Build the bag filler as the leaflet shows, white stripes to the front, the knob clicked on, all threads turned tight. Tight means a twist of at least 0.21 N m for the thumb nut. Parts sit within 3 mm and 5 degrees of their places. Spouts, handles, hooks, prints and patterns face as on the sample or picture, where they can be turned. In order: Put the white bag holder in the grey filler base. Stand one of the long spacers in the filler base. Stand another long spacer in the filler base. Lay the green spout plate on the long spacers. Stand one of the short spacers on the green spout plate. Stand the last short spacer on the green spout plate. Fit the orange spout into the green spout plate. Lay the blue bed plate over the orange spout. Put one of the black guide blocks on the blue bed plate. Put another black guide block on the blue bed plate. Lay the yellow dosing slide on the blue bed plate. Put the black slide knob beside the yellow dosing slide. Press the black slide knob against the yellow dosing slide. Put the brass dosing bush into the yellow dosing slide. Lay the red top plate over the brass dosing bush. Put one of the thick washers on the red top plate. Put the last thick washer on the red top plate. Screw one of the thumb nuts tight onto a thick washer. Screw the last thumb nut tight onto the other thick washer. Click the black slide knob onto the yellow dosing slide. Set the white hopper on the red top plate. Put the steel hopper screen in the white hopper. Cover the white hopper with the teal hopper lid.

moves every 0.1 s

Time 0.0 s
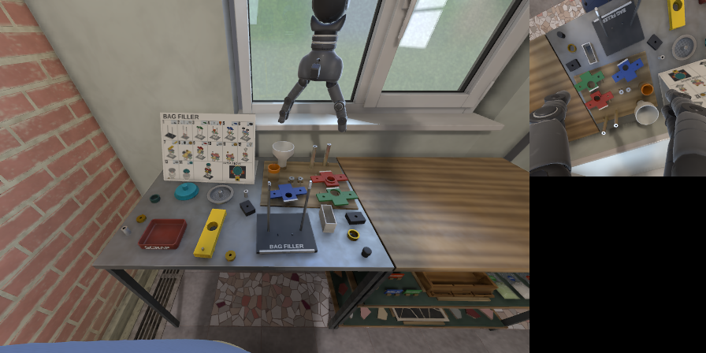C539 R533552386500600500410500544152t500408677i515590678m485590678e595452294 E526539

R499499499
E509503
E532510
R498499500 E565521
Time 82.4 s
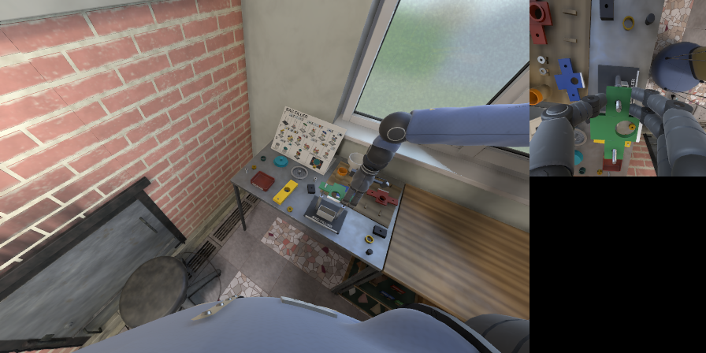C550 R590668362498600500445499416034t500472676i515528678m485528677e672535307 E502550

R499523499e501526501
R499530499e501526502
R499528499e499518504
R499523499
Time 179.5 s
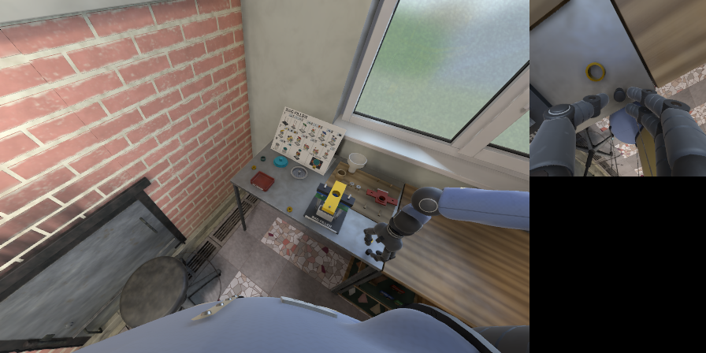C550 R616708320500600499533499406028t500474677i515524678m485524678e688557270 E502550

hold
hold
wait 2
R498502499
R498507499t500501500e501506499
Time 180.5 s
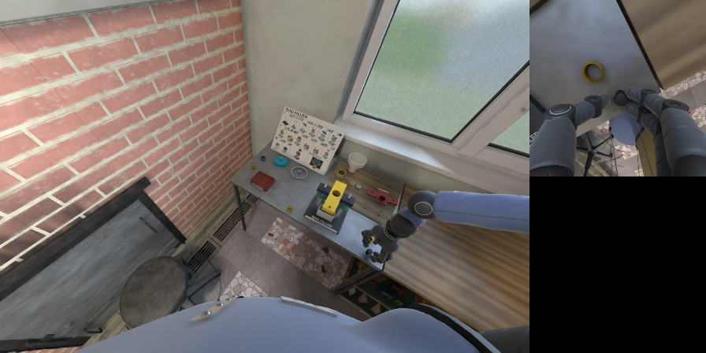C550 R616712320500600500533500406025t500476676i515524678m485523678e687561272 E502550

R499504499e502504496
hold
hold
Rt500504500i500495500m500495500
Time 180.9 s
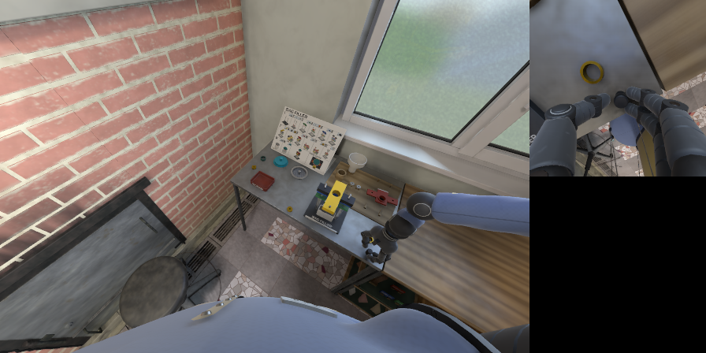C550 R616714320500600500533500406025t500476677i515523679m485523679e687562272 E502550

R499499499500500500500t500505500i500494500m500494500
Rt500505500i500494500m500494500
Rt500505500i500494500m500494500
Rt500501500i500494500m500494500
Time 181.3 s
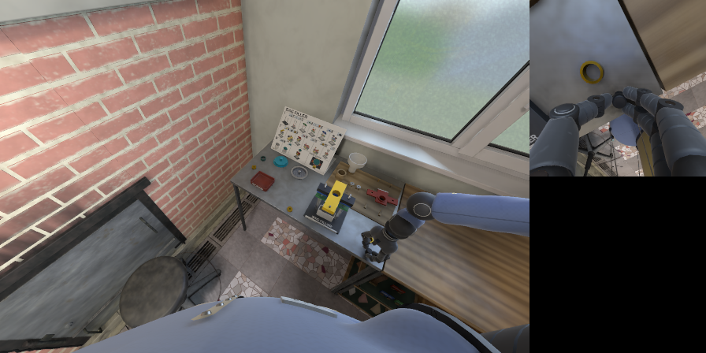C550 R616714320500600500533500406014t500480677i515517679m485517679e687562272 E502550

Rt500504498i500497498m500497498
Rt500509496i500494497m500494497
Rt500515494i500491496m500491496
Ri500490496m500490496
Ri500489496m500489496
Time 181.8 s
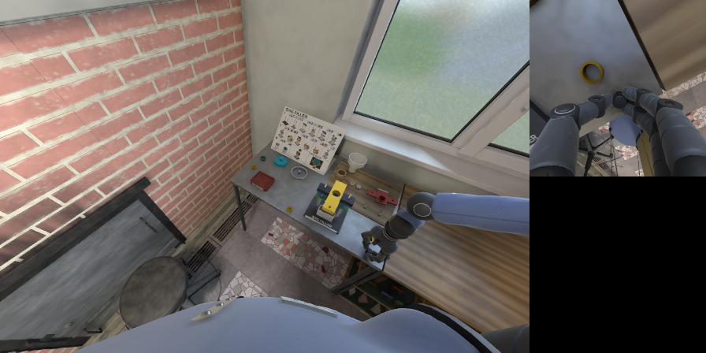C550 R616714320500600500533500406012t500482676i515516678m485516678e687562271 E502550

hold
hold
R499492500
R499484500500501500500e503499488
R496474501500504500500e503497487
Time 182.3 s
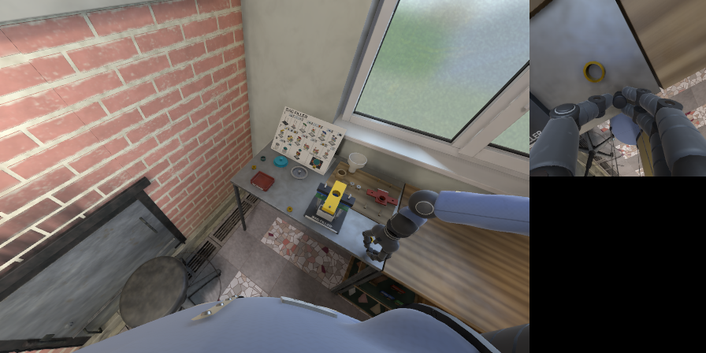C550 R616710320500600500532500405012t500482676i515516678m485516678e688562269 E502550

R492467503500508500500e502493492
R484460509500511500500e501490501
R477456514499513500500e497489514
R471455518499514500500
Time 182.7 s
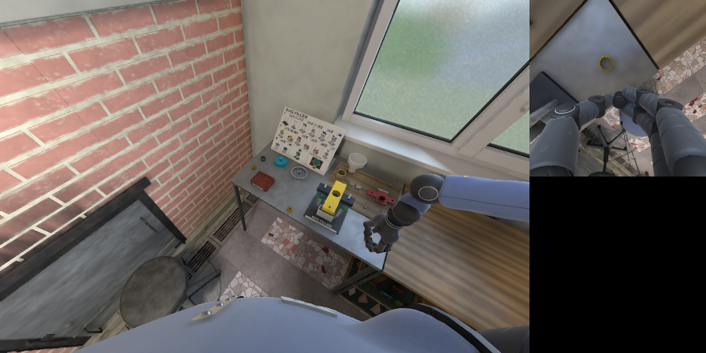C550 R609694325499600500516500401012t500482676i515516678m485516678e688558270 E502550

R467458520499515500500
R465461521499514500500
R464462522498514500500
R464463521498513500500e485485541
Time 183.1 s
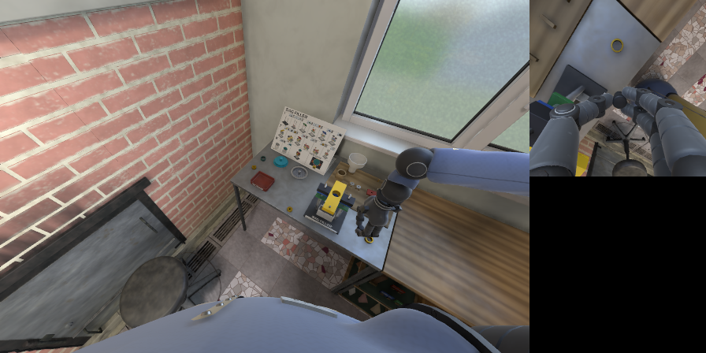C550 R595677334499600499494498400012t500482676i515516678m485516678e683554285 E502550

R463463522499513500500
R463463522499513500500
R462463522499514500500
R463466522499515500500e478483537
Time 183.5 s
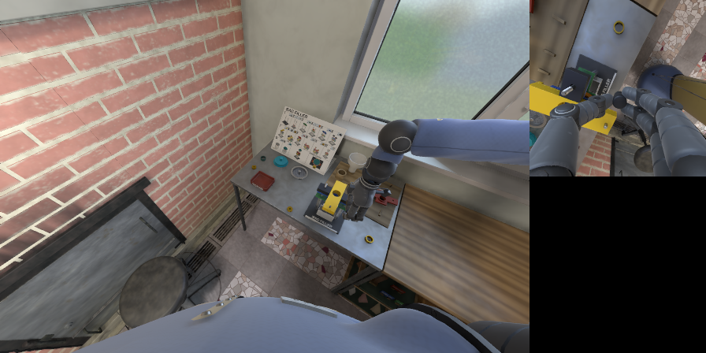C550 R580662344499600498475498403012t500482676i515516678m485516678e675546303 E502550

R462469523499515500500e477479537
R464477522499516500500e474475536
R468488518499516500500e474473532
R480500511499512500500e483484520
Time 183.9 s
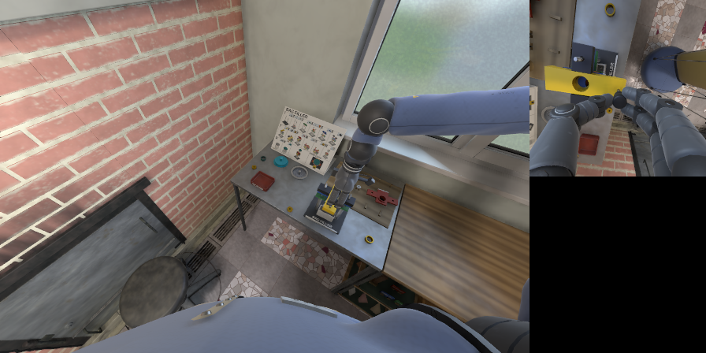C550 R568655352499600497455497411012t500482676i515516678m485516678e663536320 E502550

R492508504500507501500e495499505
R498508500
hold
hold
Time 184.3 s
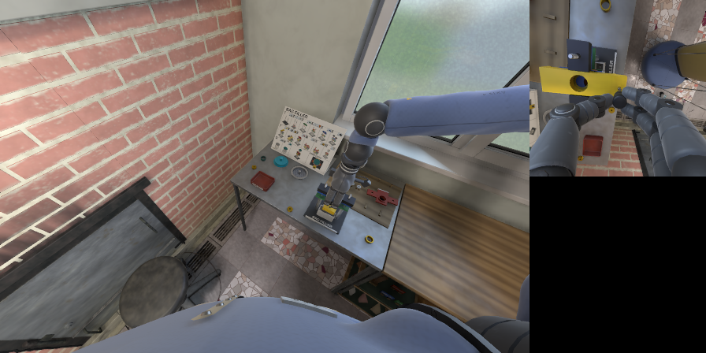C550 R566657353498600497450496414012t500482676i515516678m485516678e662535322 E502550

hold
hold
hold
hold
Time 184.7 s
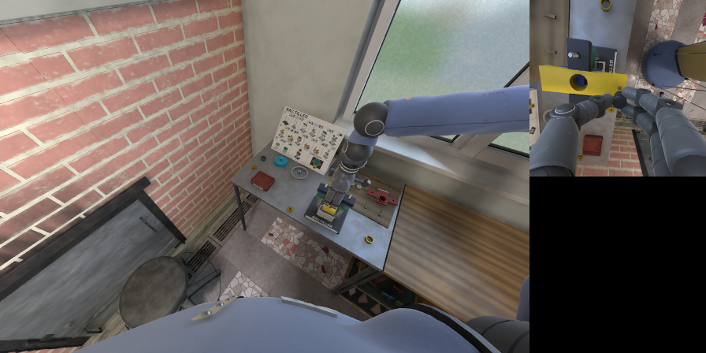C550 R566657353498600497450496413012t500482676i515516678m485516678e662535322 E502550

hold
hold
hold
hold
R502502496501501500500
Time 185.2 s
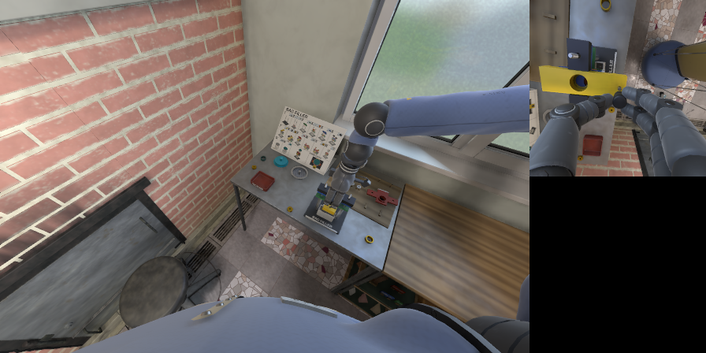C550 R566657353498600497450496414012t500482676i515516678m485516678e662535322 E502550

R506505494
R505507494
R501507497
R499506499
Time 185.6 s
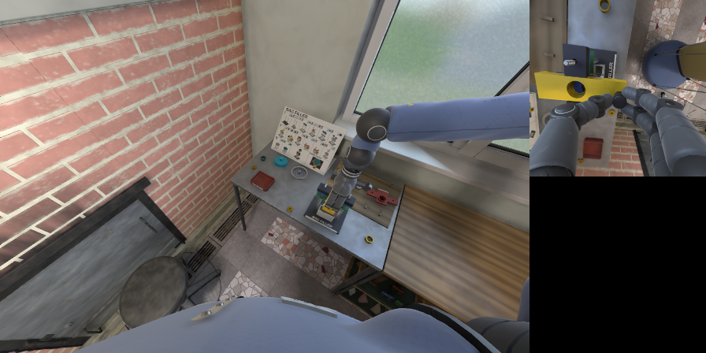C550 R567661352497600498449497414012t500482676i515516678m485516678e663537320 E502550

R498505499
R499504499
R499503499
R499501499
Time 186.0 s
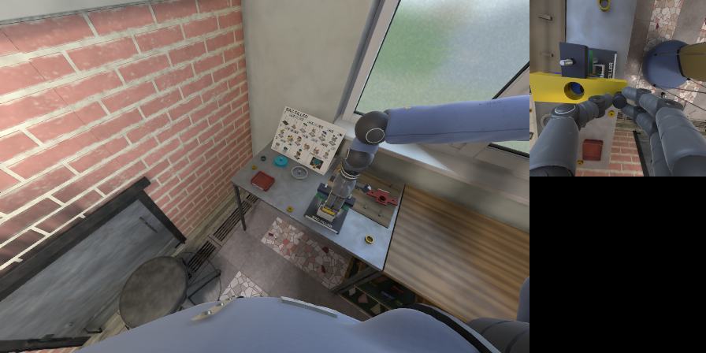C550 R568663352497600497449497414012t500482676i515516678m485516678e663539320 E502550

R499500499
hold
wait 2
R499496499
R499493499
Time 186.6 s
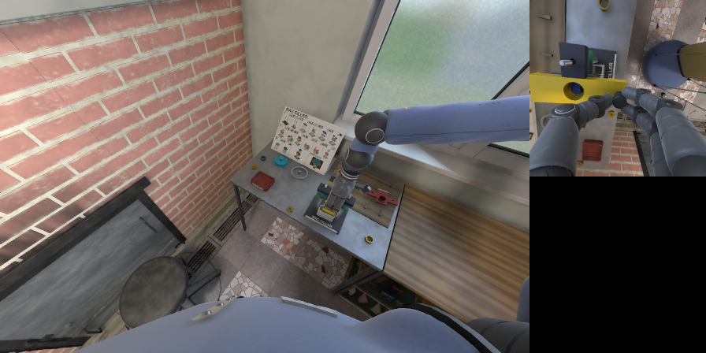C550 R568663352497600498449497414012t500482676i515516678m485516678e663539320 E502550

R499492499
R499492499
hold
hold
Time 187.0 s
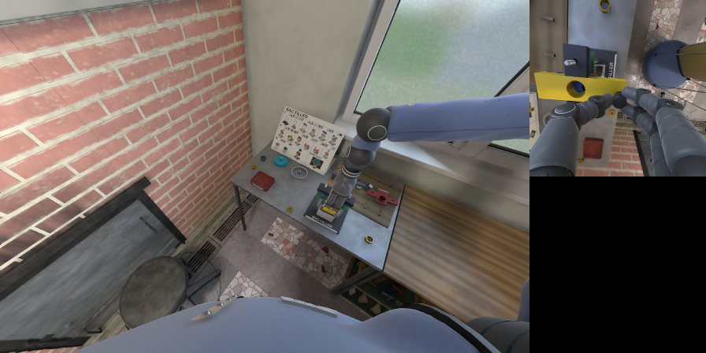C550 R568660352497600498449497414012t500482676i515516678m485516678e664538319 E502550

hold
hold
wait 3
R498500499501500501500
R498502499
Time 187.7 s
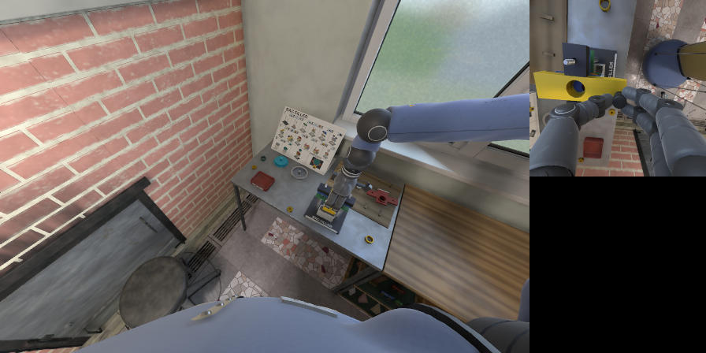C550 R568661352497600498449497414012t500482676i515516678m485516678e664538319 E502550

R499503498
R499503498501500500500
R499503499
R499503499
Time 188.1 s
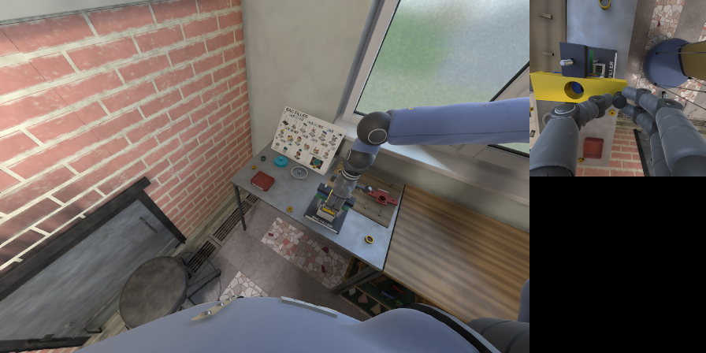C550 R568663352496600499449497414012t500482676i515516678m485516678e664539319 E502550

hold
hold
hold
R498500499
R498502499
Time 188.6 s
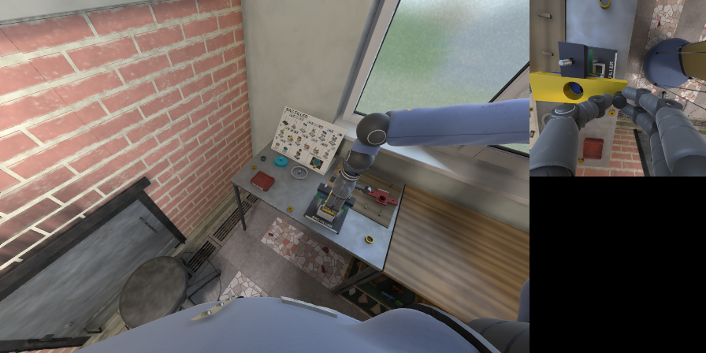C550 R567664352496600499449497414012t500482676i515516678m485516678e664540319 E502550

hold
hold
hold
Rt500506498i500495498m500495498
Rt500501500i500499500m500499500
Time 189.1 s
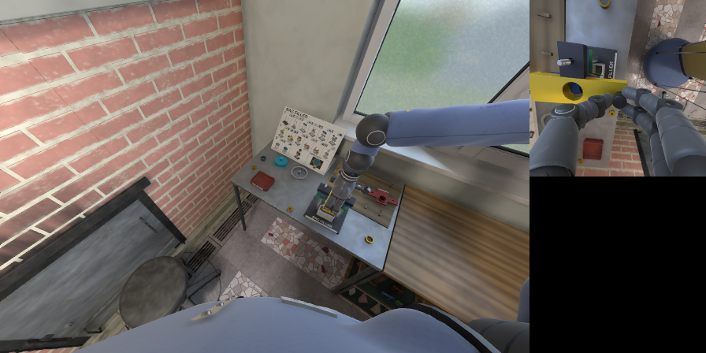C550 R567664352496600499449497414012t500482676i515517678m485516678e664540319 E502550

Rt500498500i500502500m500502500
Rt500497500i500503500m500503500
Rt500497500i500504500m500504500
Rt500496500i500505500m500506500
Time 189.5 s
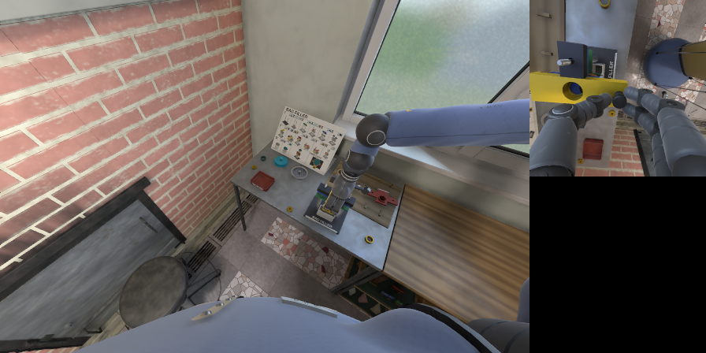C550 R567664352496600499449497414019t500478677i515520678m485520678e664540319 E502550

Rm500504500
hold
hold
hold
hold
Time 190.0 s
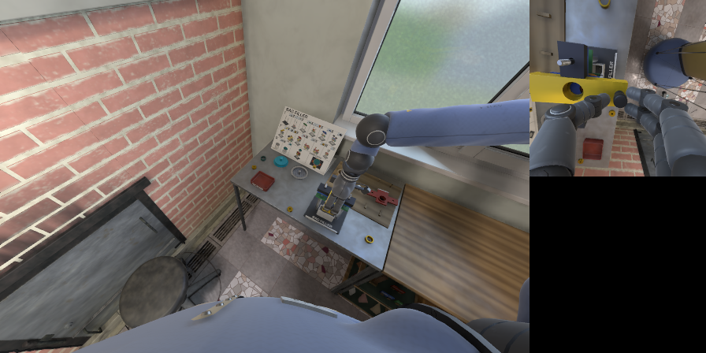C550 R567664352496600499449497414025t500476677i515523678m485523678e664540319 E502550

hold
R499493499
R499487499e502491496
R499484499e503490495
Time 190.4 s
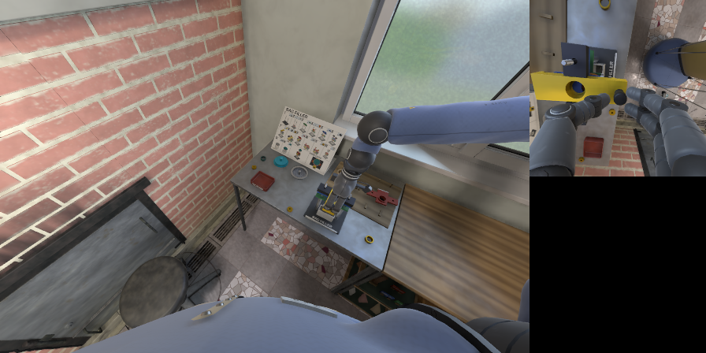C550 R567661352496600499449497414025t500476677i515523678m485523678e664539319 E502550

R498485499
R499490499
R499496499
R499499499
hold
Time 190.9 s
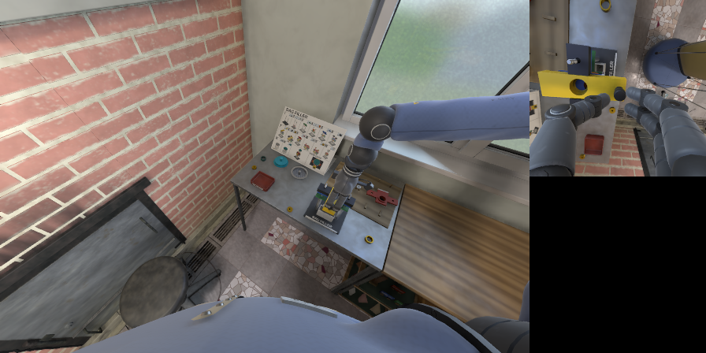C550 R567658352496600499449497414025t500476677i515523678m485523678e665537318 E502550

hold
Rt500490504i500509503m500510503
Rt500472507i500531506m500531506
Rt500447503i500550503m500551503
Rt500447498i500552498m500552498
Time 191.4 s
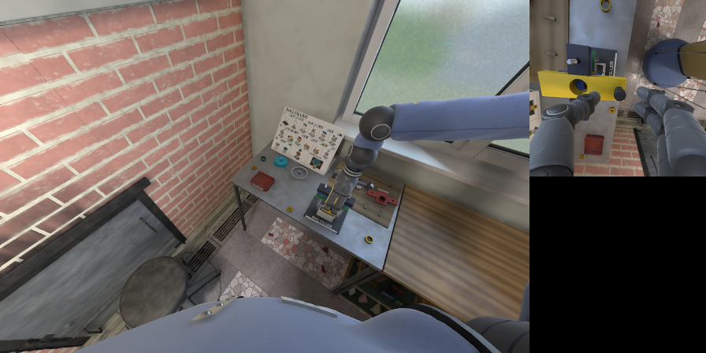C550 R567658352496600499449497414061t500458682i515541684m485541684e665537318 E502550

Rt500458493i500540494m500540494
hold
hold
hold
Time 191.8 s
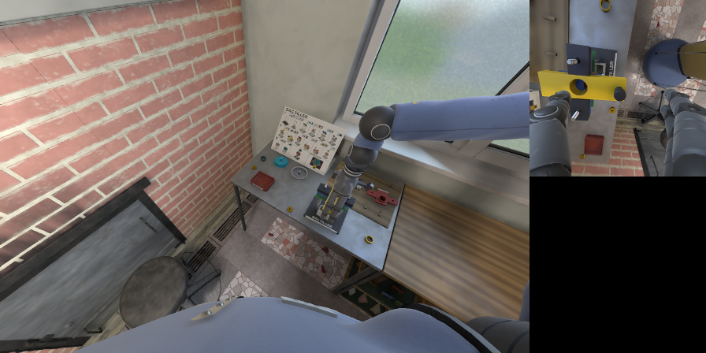C550 R567658352496600499449497414152t500408677i515589679m485589679e665537318 E502550

R499497499t500504500i500497499m500497499
R499495499499500500500t500513500i500489499m500489499
R499493500499501500500
R500491502498502501500t500510499i500490499m500490499
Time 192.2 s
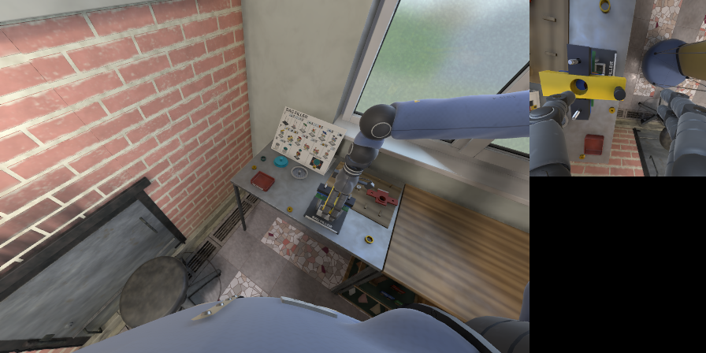C550 R568657352496600498449497414139t500418677i515580678m485580678e665536318 E502550

R502491506498503501500t500507500i500490500m500490500
R504493509497503501500t500506500i500495500m500495500
R505496512497503501500t500506500i500495500m500495500
R506498515497503501500t500498500
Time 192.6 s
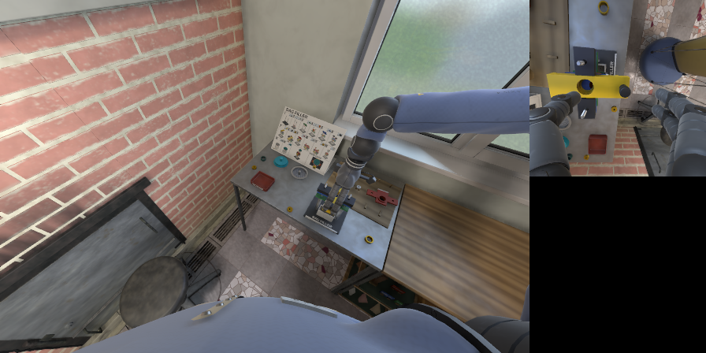C550 R569655356494600494445492417123t500427677i515572678m485572678e666535317 E502550

R507501517497503501500t500498499
R507502517497503501500t500502499
R507503515497503501500t500504500i500496500m500496500e499501501
R506504514497503501500t500510501i500492501m500492501
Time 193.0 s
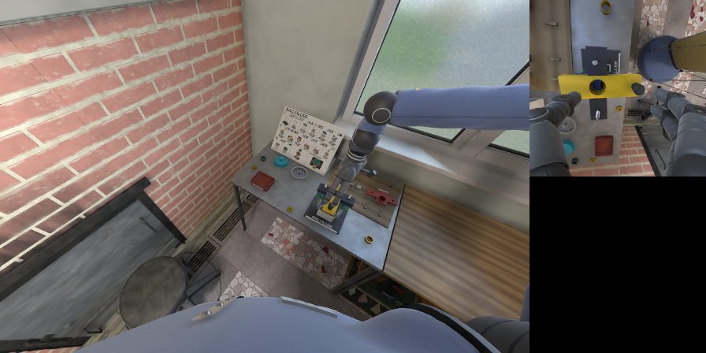C550 R573656363492599489442487420120t500428676i515570678m485570678e665536317 E502550

R505505512497503500500t500501500i500500501m500500501
R504505509498503500500i500503500m500502500
R502505506499502500500
R501505503499502501500
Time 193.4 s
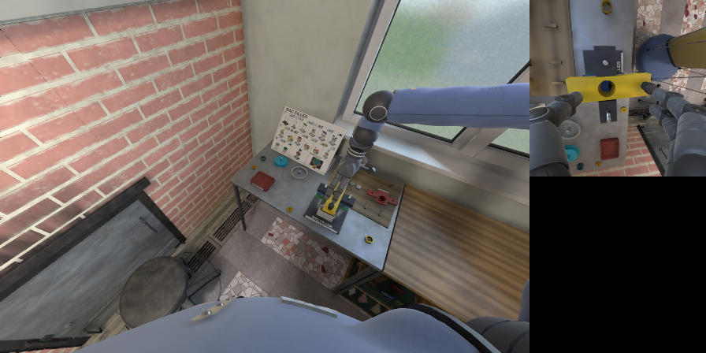C550 R575659367491599486439483423117t500429677i515569678m485569678e664537319 E502550

R500505501
R500503500499501500500m500501500
R499501499
hold
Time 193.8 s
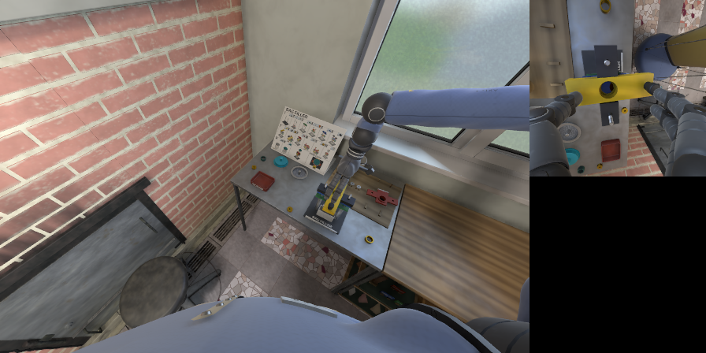C550 R575661368490598485438482424118t500429676i515570678m485569678e664538319 E502550

hold
hold
R499501499
R499505499
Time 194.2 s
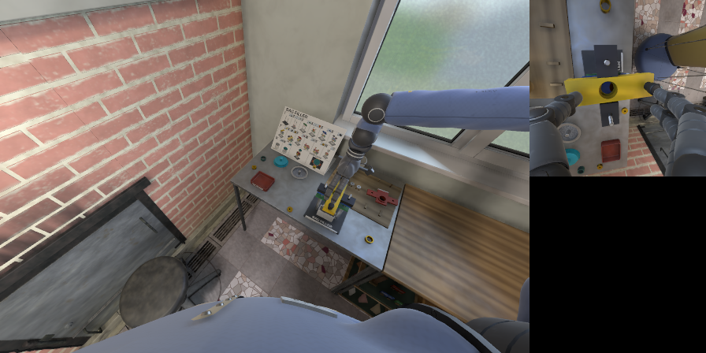C550 R575661368490598485438482424118t500429676i515570678m485570678e664538320 E502550

R499506499
R499505499
R499505499
R499507498
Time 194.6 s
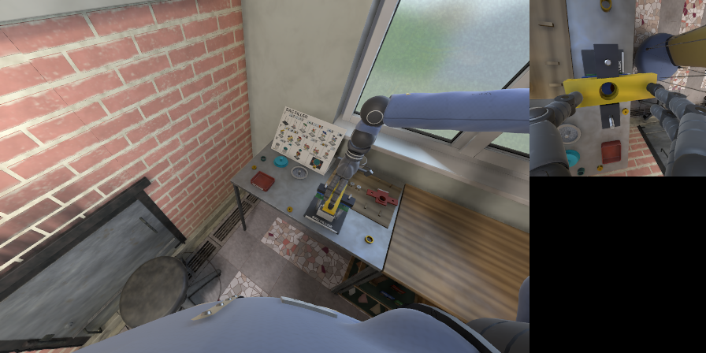C550 R575663368490598485438482424119t500429676i515572677m485570678e664540320 E502550

R499509498i500497501
R499511498i500496501
R499513498i500494502
R499516498t500499501i500493502
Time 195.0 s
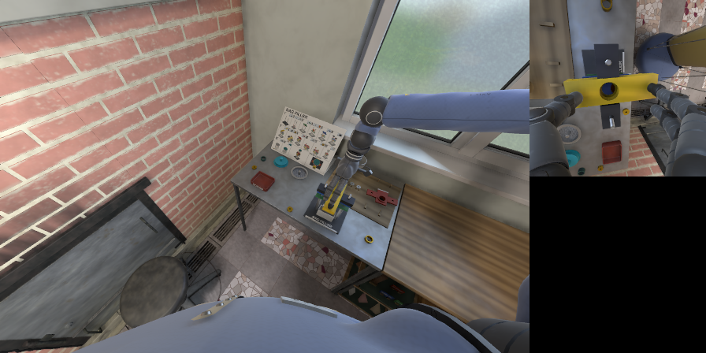C550 R576664369491599486438483424120t500430676i515575677m485570678e664540321 E502550

R499518498i500491502
R499519497i500490503
R499520497i500488503
Rt500497501i500487504
Ri500485504
